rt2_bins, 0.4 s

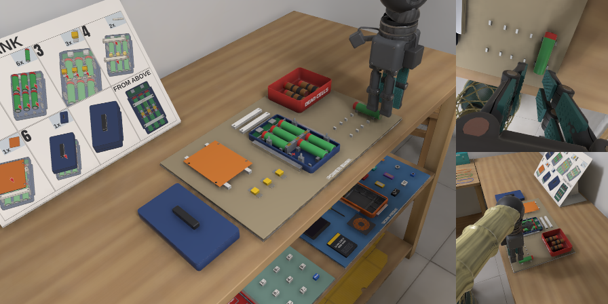R 656 -2 62, 0 0 -100, 35 -94 0, 26. Camera 103 533 556, 73 -24 -64, -39 -92 -9

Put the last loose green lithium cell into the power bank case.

0 129 124 126 128 128 128 196
